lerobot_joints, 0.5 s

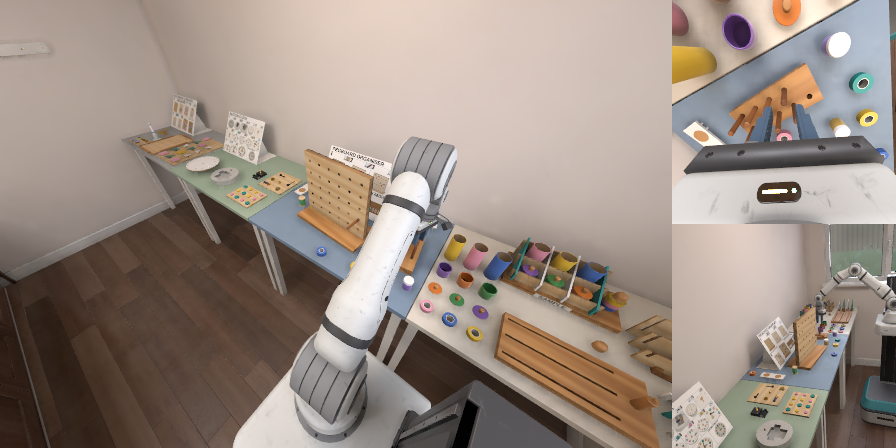R joints 85 43 90 -1 47 -66, 110 -598 145, -1 0 -100, 31 95 -1, 32. Torso joints 553. Base. Head -51 42. Camera -25 85 790, 47 -57 -67, -78 -63 0
{"j1.pos": 85.0, "j2.pos": 42.9, "j3.pos": 89.5, "j4.pos": -0.7, "j5.pos": 47.4, "j6.pos": -66.3, "grip.pos": 29, "t1.pos": 552.6, "forward.pos": 0.0, "left.pos": 0.0, "turn_left.pos": 0.0, "pan.pos": -50.9, "tilt.pos": 42.4}

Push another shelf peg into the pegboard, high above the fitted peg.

{"j1.pos": 85.5, "j2.pos": 44.5, "j3.pos": 89.1, "j4.pos": 0.5, "j5.pos": 46.8, "j6.pos": -67.6, "grip.pos": 29, "t1.pos": 552.6, "forward.pos": 0.0, "left.pos": 0.0, "turn_left.pos": 0.0, "pan.pos": -50.9, "tilt.pos": 42.4}
